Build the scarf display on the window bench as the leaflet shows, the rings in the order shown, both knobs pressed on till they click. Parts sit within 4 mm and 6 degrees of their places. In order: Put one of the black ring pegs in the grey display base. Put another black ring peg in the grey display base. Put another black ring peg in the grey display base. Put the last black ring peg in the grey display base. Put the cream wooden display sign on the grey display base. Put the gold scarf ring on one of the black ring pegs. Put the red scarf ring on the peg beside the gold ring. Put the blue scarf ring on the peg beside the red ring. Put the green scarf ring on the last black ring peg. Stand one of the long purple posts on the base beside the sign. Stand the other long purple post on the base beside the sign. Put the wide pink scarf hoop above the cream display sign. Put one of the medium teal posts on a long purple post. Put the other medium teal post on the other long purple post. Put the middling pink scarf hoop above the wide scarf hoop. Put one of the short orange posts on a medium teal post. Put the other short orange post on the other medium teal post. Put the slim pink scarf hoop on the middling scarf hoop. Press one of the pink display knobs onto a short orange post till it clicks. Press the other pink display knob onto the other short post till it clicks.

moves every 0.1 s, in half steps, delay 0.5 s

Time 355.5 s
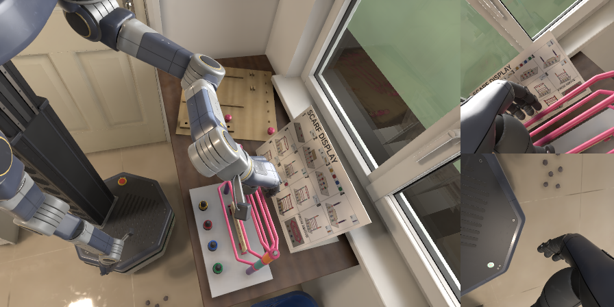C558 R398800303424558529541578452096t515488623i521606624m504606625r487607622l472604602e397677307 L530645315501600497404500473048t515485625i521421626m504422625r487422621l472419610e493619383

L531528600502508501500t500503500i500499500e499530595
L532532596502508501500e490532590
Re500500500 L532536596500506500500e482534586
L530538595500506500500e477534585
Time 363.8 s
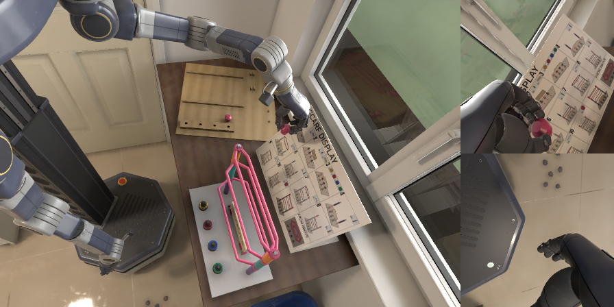C558 R398800303424558529541578452096t515488623i521606624m504606625r487607622l472604602e397677307 L557652367499600499406500533023t516473624i521435626m504435625r487440621l472438609e489628436

L478470400499508498500e516470426
L478470400499510498500
L477470402500510500500
L477470402500508500500
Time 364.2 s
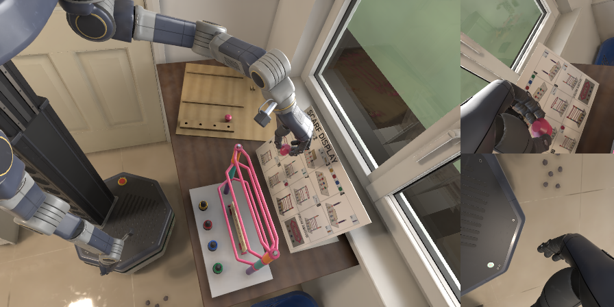C558 R398800303424558529541578452096t515488623i521606624m504606625r487607622l472604602e397677307 L553646347499600499408499539023t516473624i521435626m504435625r487440621l472438609e495624425

L477470402498508499500
L477470402498508499500e488460416
L477470402498508499500i500506498m500505498
L477472402499508498500t500488497i500507498
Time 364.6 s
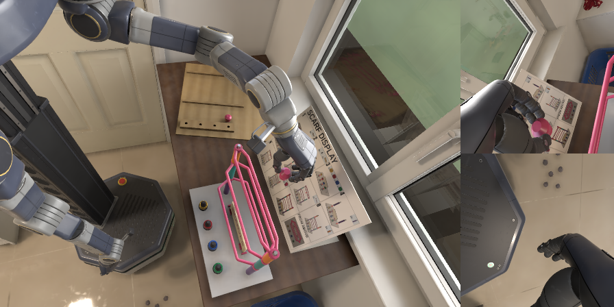C558 R398800303424558529541578452096t515488623i521606624m504606625r487607622l472604602e397677307 L548640325499600499411500546023t516473624i521435626m504435625r487440621l472438609e498617409

L479482403501508498500t501486496
L481498412500506500500i499508497m500505498
L486522444498504499500t501486496
L493540479m501506498
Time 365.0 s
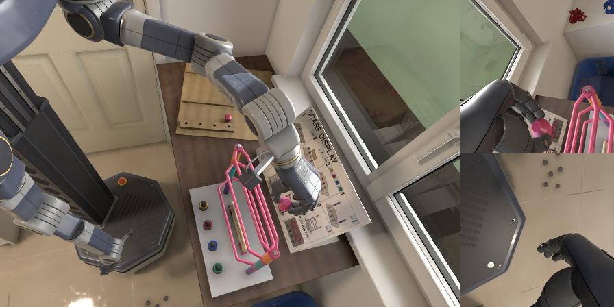C558 R398800303424558529541578452096t515488623i521606624m504606625r487607622l472604602e397677307 L543633302498600499414499551023t516473624i521435626m504435625r487440621l472438609e497609389

L500530500t500489497i500507498m501505498
L501510504t500491498i500505499
hold
Lm500504499
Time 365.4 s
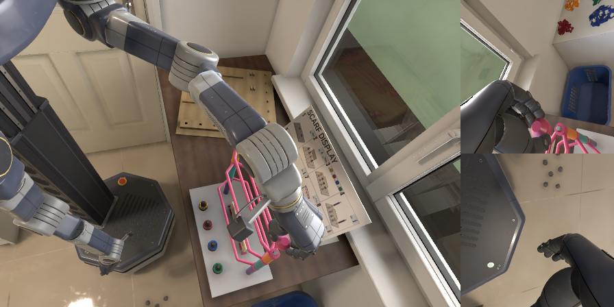C558 R398800303424558529541578452096t515488623i521606624m504606625r487607622l472604602e397677307 L539631281498600499417498556022t516472624i521435625m503435625r487440621l472438609e488601368

hold
hold
L498498506
L500498508
